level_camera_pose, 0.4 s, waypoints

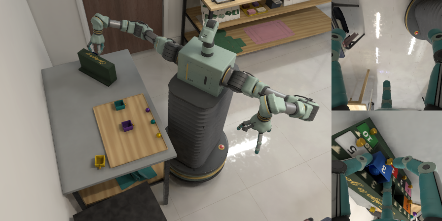R -468 1356 1566, -18 95 -25, 98 14 -14, 44, tips 0 -37 147, 18 10 144, -28 18 147. L 431 1157 759, 0 100 0, -83 0 56, 142, tips 0 82 147, 71 -41 147, -71 -41 147. Base. Camera 1467, 1 79 62, 100 -1 0
R383839641482595475598514486044t500500500i500500500m500500500 L608789440500600500417500556142t500500500i500500500m500500500 B500500500

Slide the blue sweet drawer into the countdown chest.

R383839641482595475598514486029t500504499i501501500m503494499
